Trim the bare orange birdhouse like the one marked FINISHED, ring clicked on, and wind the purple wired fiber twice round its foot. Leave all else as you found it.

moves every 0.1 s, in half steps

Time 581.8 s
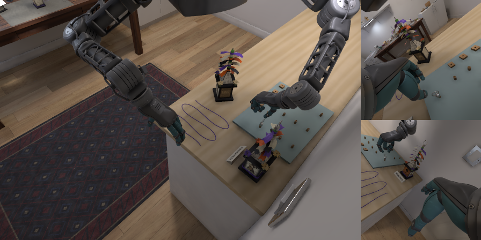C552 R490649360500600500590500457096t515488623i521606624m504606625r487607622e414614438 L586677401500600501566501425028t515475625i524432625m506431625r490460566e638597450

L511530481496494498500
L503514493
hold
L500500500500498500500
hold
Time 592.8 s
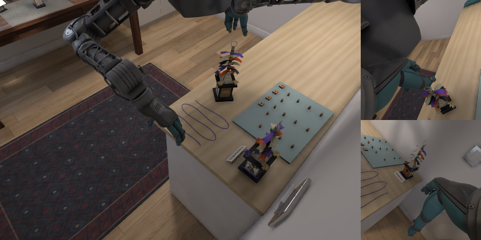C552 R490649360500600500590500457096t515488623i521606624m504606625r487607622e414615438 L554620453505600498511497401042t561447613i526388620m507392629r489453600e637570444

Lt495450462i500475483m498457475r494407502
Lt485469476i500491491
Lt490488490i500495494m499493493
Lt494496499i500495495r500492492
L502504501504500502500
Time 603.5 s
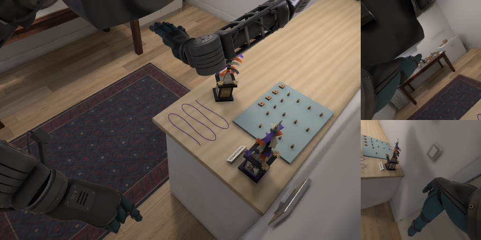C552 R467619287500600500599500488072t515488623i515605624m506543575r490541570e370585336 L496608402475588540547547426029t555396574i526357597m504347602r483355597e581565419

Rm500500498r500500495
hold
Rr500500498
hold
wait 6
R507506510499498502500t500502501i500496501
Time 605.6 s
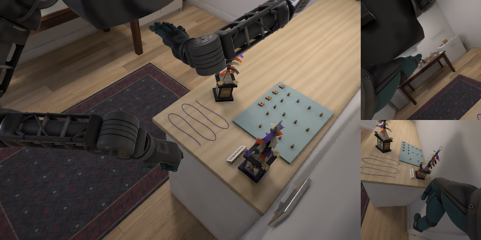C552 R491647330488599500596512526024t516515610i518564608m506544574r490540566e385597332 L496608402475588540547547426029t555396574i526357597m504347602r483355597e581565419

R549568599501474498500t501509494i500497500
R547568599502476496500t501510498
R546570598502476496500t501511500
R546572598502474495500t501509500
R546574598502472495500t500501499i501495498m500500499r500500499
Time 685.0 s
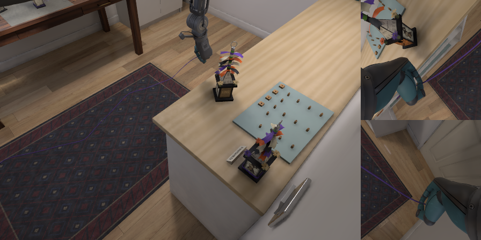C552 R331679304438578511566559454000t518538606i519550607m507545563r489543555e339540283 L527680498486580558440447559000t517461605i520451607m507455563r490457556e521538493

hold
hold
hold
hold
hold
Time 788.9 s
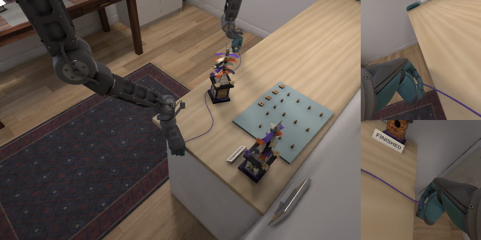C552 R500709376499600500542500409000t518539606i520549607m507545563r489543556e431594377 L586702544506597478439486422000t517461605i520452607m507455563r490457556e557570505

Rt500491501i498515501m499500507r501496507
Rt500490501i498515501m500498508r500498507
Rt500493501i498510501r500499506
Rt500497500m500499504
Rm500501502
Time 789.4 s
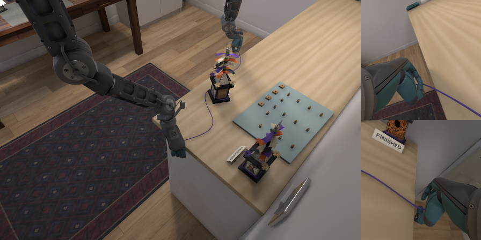C552 R500709376499600500542500409010t518529607i517565608m506543573r490540566e431594377 L586702544506597478439486422000t517461605i520452607m507455563r490457556e557570505

hold
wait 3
R500500500501498498500
R500498500502494496500
R497496501505488494500
R497492503508478488500
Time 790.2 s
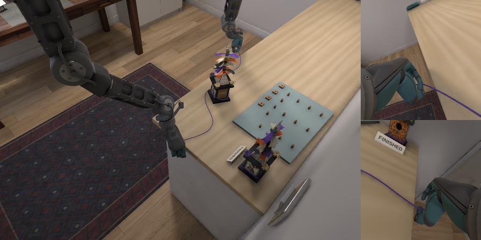C552 R500708376502600501546500411010t518529606i517565608m507544574r490540566e429594375 L586702544506597478439486422000t517461605i520452607m507455563r490457556e557570505

R495492502509470484500
R497492501508472486500
R499494502507482490500
R501496503502492495500
hold
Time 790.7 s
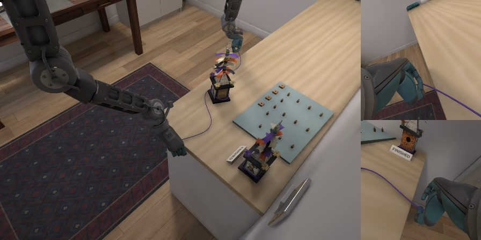C552 R500707377511599508562500421010t518529606i517565608m507544574r490540566e421594368 L586702544506597478439486422000t517461605i520452607m507455563r490457556e557570505

hold
hold
R501506498t499494500i499506500
R501514498
R500518500
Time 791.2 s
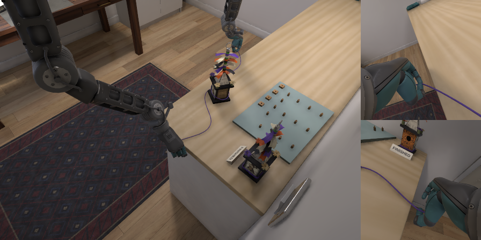C552 R500708376511599508562500422018t517524606i517570608m507544574r490540566e422594368 L586702544506597478439486422000t517461605i520452607m507455563r490457556e557570505

R498516505t500498500
R493510510
R490504513
R490502513
R493500510
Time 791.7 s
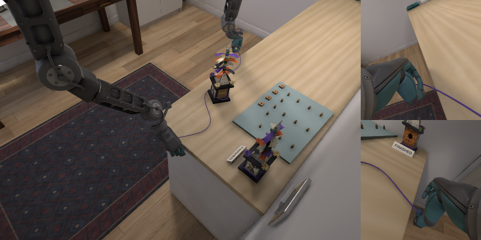C552 R498710379511599508562500421019t517523606i517571608m507544574r490540566e423594370 L586702544506597478439486422000t517461605i520452607m507455563r490457556e557570505

R498500505
hold
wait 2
R497500501
R494500504500504500500
R487500509499510502500
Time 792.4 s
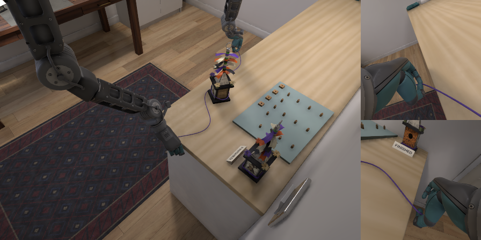C552 R497710380511599508561500421019t517523606i517571608m507544574r490540566e422594371 L586702544506597478439486422000t517461605i520452607m507455563r490457556e557570505

R482500516499514502500
R478502519499514502500e497500512
R477502516499516502500
R480502515499516502500
R478502519499516502500
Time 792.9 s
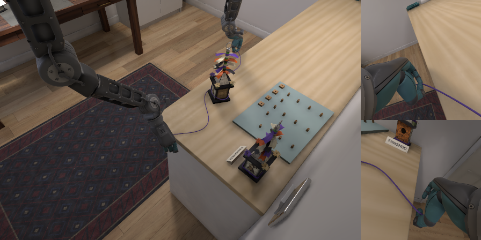C552 R492711384510599506550500413020t517523606i517571608m507544574r490540566e421594375 L586702544506597478439486422000t517461605i520452607m507455563r490457556e557570505

R478502519499516502500
R480500515499514502500
R485500509499512502500
R490502507
R498502504500504500500
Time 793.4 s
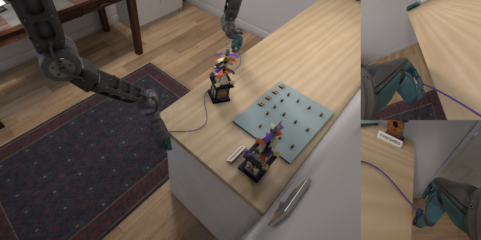C552 R487711387510599504540500408020t517523606i517571608m507544574r490540566e421594380 L586702544506597478439486422000t517461605i520452607m507455563r490457556e557570505

hold
R500500500
hold
hold
R498500504
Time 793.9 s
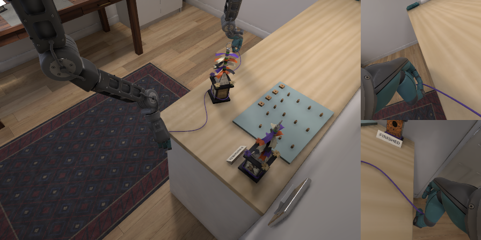C552 R487711387510599504539500408020t517523606i517571608m507544574r490540566e421594380 L586702544506597478439486422000t517461605i520452607m507455563r490457556e557570505

R495500506
R488500512
R484500517
R480500520
R480498520
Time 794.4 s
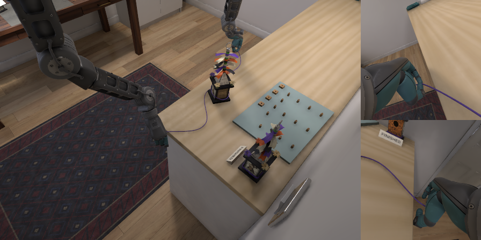C552 R483711391510599504539500408020t517523606i517571608m507544574r490540566e419594381 L586702544506597478439486422000t517461605i520452607m507455563r490457556e557570505

R481498518
R484500517
R487502514
R491500509
hold
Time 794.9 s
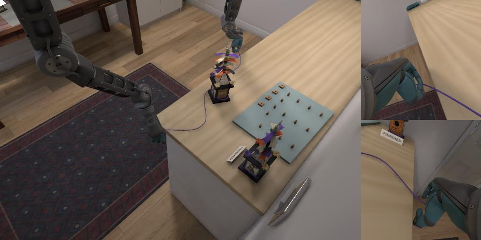C552 R480711395510599504539500408020t517523606i517571608m507544574r490540566e417594383 L586702544506597478439486422000t517461605i520452607m507455563r490457556e557570505

R499500502499500502500
hold
hold
R499498502
R498496504
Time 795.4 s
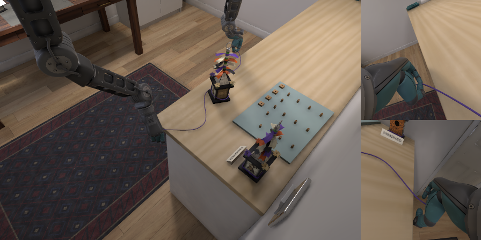C552 R480711395509600504539500408020t517523606i517571608m507544574r490540566e417594383 L586702544506597478439486422000t517461605i520452607m507455563r490457556e557570505

R499492508506498501500
R499488508511496501500
R498486504516496503500
R502486501520494505500
R504488500518494504500
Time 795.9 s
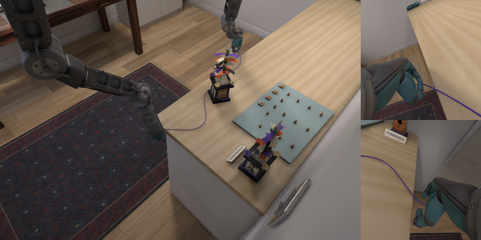C552 R480707397506598517542513410020t517523606i517571608m507544574r490540566e411593379 L586702544506597478439486422000t517461605i520452607m507455563r490457556e557570505

R504490502513496501500
R501496503506498501500
R500500500
hold
hold
Rt501505500i501495500
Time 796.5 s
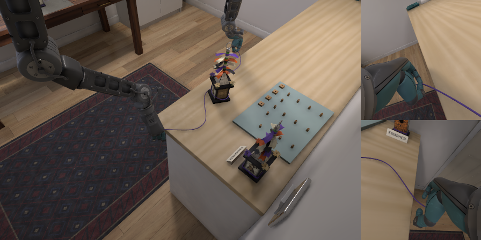C552 R480707397505598521543517411020t517523606i517571608m507544574r490540566e409592377 L586702544506597478439486422000t517461605i520452607m507455563r490457556e557570505

hold
Rt500504500i500495500
Rt500502500i501495500
Ri501495500
Rt500502500i501495500
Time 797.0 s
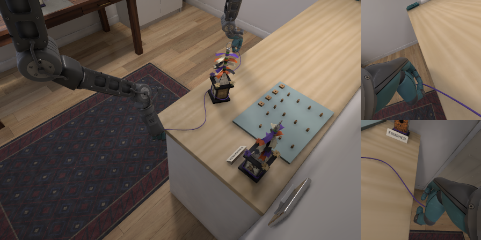C552 R480707397505598521543517411011t518528607i518564608m507544574r490540566e409592377 L586702544506597478439486422000t517461605i520452607m507455563r490457556e557570505

Rt500503500i500495500
Rt500504500i500495500
Rt500504500i500495500
Rt500504500i501495500
Rt500503500i501495500
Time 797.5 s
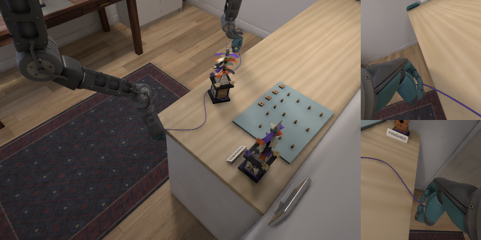C552 R480707397505598521543517411002t517533607i518556608m507544574r490540566e409592377 L586702544506597478439486422000t517461605i520452607m507455563r490457556e557570505

Rt500503500i501495500
Rt500503500i500495499
Rt500503500i500495499
Rt500504499i501495498
Rt500505499
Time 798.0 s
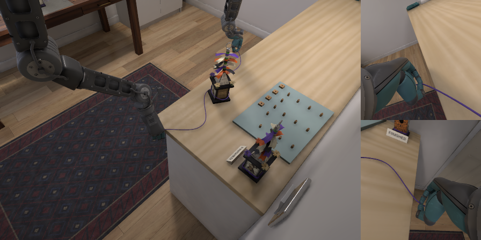C552 R480707397505598521543517411000t517537607i519551608m507544574r490540566e409592377 L586702544506597478439486422000t517461605i520452607m507455563r490457556e557570505

hold
Rt500502499i500497498
Rt501505497i501494496m500500498r500500498
Rt501508495i502491494m500500497r500500497
R501496498502498501500t501509495i502491494m500500497 L495500502502498501500
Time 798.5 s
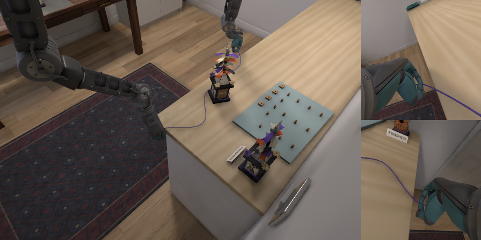C552 R480707397505598521543517411000t518538606i520549608m507544572r490540564e409592377 L586702544506597478439486422000t517461605i520452607m507455563r490457556e557570505

R500494496502494501500m500500497r500500497 L489502506503498499500
R502488490502490501500m500500497r500500497 L478504510505496498500
R501482487501486503500m500500497 L467506516507494499500
R503476484502482505500m500500497r500500497e485494460 L458508520510494498500
R502472481504480506500m500500497 L451508521512494499500
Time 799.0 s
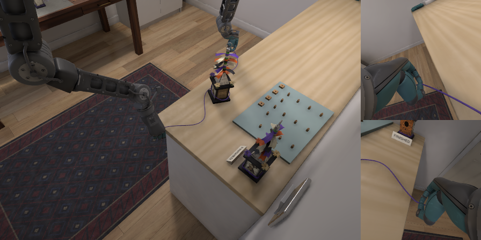C552 R480703395501597523552519417000t518539606i520549607m507544568r490540560e406592371 L579703547508598484442491419000t517461605i520452607m507455563r490457556e555571505

R504468477504478506500m500500497r500501497 L449508521512492499500e482516492
R503464479505478509500m500500497 L449508521510492498500e480518491
R502460481507478510500m500500497r500501498 L452506518510494498500
R499456482507478510500m500501498r500501499 L453504516510494498500
R498452481506478511500r500501499 L458502516507492499500
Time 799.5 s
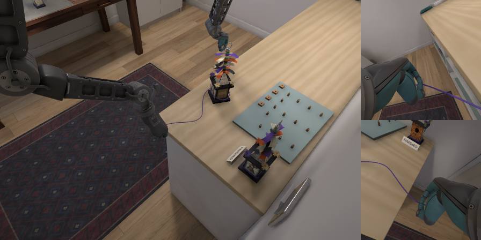C552 R480692390488596527566527430000t518539606i520549607m507544563r490541557e402588359 L566705553510599493448500415000t517461605i520452607m507455563r490457556e550575504

R497450483508480512500r500501499 L462502511507492499500
R496450485509482513500r499501499 L469500510507494499500
R496450485509484515500t501509496 L470500508504496500500
R498452481508482517500e511484452 L469502510503496499500
R502458477507480519500 L467502509503496499500
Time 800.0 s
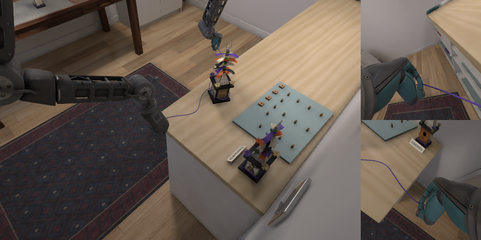C552 R478679385471591530572541444000t518539606i520549607m507545563r489543556e401584346 L557705556511599499452504412000t517461605i520452607m507455563r490457556e546577504

R512470468504480520500 L466502507501498503500
R519480467502480521500 L470500508
R530488463499482517500 L474502508498500504500
R534494458495486515500 L478502505497500503500
R538496460494488513500 L482502505497500503500
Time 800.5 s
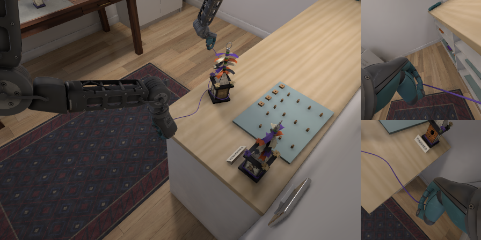C552 R483674375452585523573553457000t518539606i520549607m507545563r489543556e411584340 L549706557509600498453503412000t517461605i520452607m507455563r490457556e543578505

R541498464495488511500 L487502505497500503500
R537500466494488508500 L490502502
R532500473495490506500 L495500502
R524500482496494505500 L497500503
R516498490497496503500
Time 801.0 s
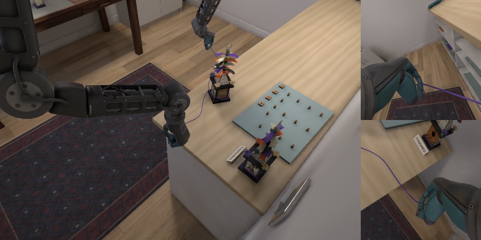C552 R492673367444582515573557461000t518539606i520549607m507545563r489543556e422585338 L547706558508600497453501412000t517461605i520452607m507455563r490457556e541578506

R505500494
hold
R500500500
hold
R502500501 L500500500499500502500
R505502498499500502500
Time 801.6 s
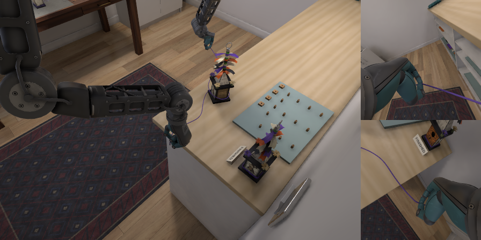C552 R493673367444581514573557461000t518539606i520549607m507545563r489543556e423585338 L547706558507600496453500412000t517461605i520452607m507455563r490457556e542578506

R513506495496500505500 L502498501498500504500
R526514490491500509500 L504498502497500507500
R537520486487500514500e567506517 L505498504494500513500
R549522483484502517500e587506526 L505498504495500515500
R555524481480502520500e597504538 L505498502494500517500
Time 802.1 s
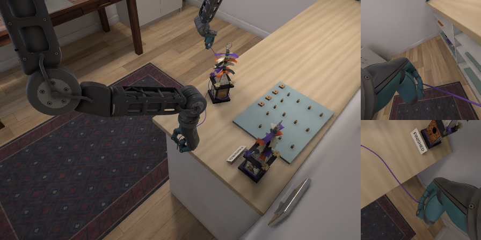C552 R500677363436576507567560455000t518539606i520549607m507545563r489543556e437586342 L547706559499600493453494412000t517461605i520452607m507455563r490457556e545576507

R553524485481502518500e595500543 L504498502494500517500
R545522488484502515500 L503498503495500515500
R531516490489500510500 L500500500497498512500
R518508495493500506500 L500500500
R508504497497500503500 L500500500499500502500
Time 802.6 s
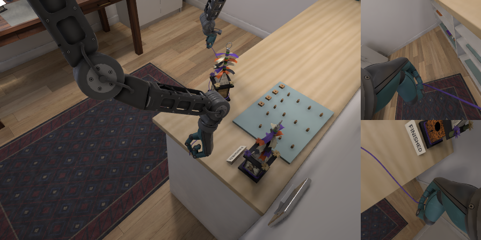C552 R510682360427568499558562447000t518539606i520549607m507545563r489543556e456585352 L547705559488599490455485412000t517461605i520452607m507455563r490457556e549573508

hold
hold
hold
hold
R498500499
hold
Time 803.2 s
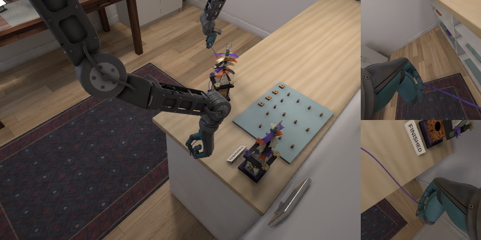C552 R510682360427568498558562447000t518539606i520549607m507545563r489543556e457585353 L547705559488599489455485412000t517461605i520452607m507455563r490457556e549573508

R498500499 L498500499
R498500499 B500501500
R496500498 L496500498
R497500497 L496500498 B500502500
R495500496 L495500496 B500503500
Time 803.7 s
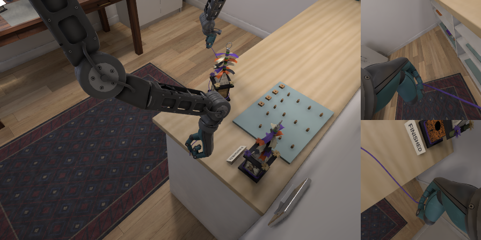C552 R510682360426568498558562447000t518539606i520549607m507545563r489543556e456585352 L547705559488599489455485412000t517461605i520452607m507455563r490457556e549573508

R495500496 L497500497 B500504500
R495500496 L497498497 B500504500
R494500493 L494500493 B500504500
R493500492 L493500492 B500504500
R493500492 L491500491 B500505500
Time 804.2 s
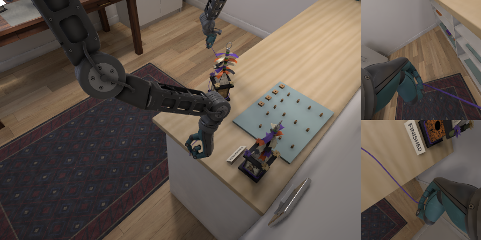C552 R510682359427568498558562447000t518539606i520549607m507545563r489543556e456585353 L547705559488599489455485412000t517461605i520452607m507455563r490457556e551573509

R491500491 L491500491 B500506500
R493500492 L493500492 B500507500
R491500491 L491500491 B500507500
R489500491 L491500491 B500507500
R488500488 L488500488 B500507500
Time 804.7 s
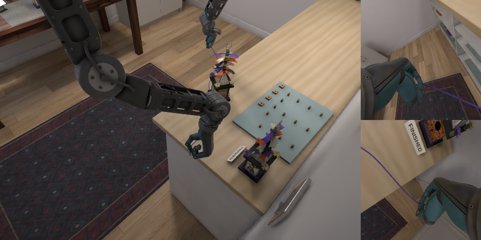C552 R510682360427568498558562447000t518539606i520549607m507545563r489543556e456586353 L547705559488599489455485412000t517461605i520452607m507455563r490457556e555573511

R488500488 L488500488 B500508500
R490500489 L490500489 B500509500
R488500488 L488500488 B500509500
R486500487 L486500487 B500509500
R484500486 L484500486 B500510500
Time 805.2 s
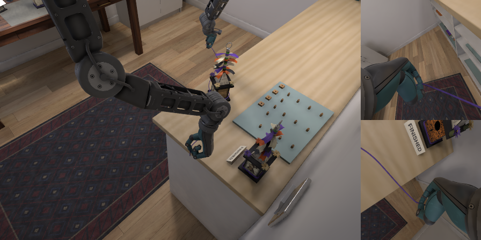C552 R510682359427568498558562447000t518539606i520549607m507545563r489543556e456586353 L547705559488599489455485412000t517461605i520452607m507455563r490457556e559573514

R485500484 L484500486 B500510500
R485500484 L485498484 B500511500
R483500484 L483500484 B500511500
R483500484 L485500484 B500511500
R483500484 L483500484 B500512500
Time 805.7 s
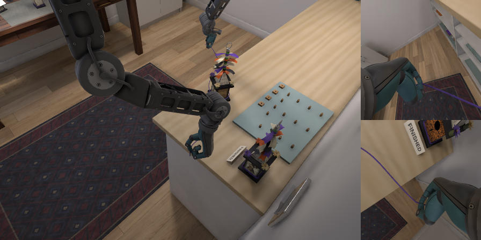C552 R510682359427568498558562447000t518539606i520549607m507545563r489543556e455585354 L547705559488599489455485412000t517461605i520452607m507455563r490457556e563573517

R480500480 L480500480 B500513500
R483500484 L481500483 B500513500
R481500483 L481500483 B499513500
R480500480e486494483 L480500480 B499513500
R478500481 L480500482 B500513500
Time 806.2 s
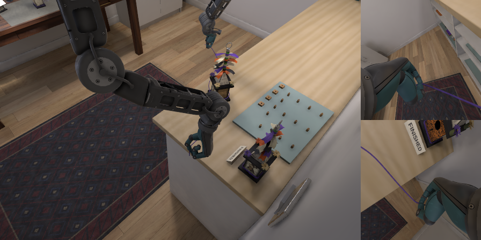C552 R509682360426568498558562447000t518539606i520549607m507545563r489543556e455584356 L546705559488599489455485412000t517461605i520452607m507455563r490457556e568574522

R482498476 L481500478 B500514500
R479500479 L479500479 B500514500
R480502482 L478498481 B500515500
R479500477 L481500478 B500515500
R479500479 L479500479 B500515500
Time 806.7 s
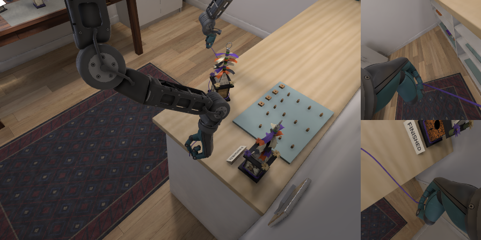C552 R510682359427568498558562447000t518539606i520549607m507545563r489543556e456583358 L547705558488599489455485412000t517461605i520452607m507455563r490457556e573575526

R477500478 L477500478 B500515500
R476500476 L476500476 B500516500
R478500477 L478500477 B500516500
R478500477 L477500478 B500516500
R476500476 L475500478 B499517500
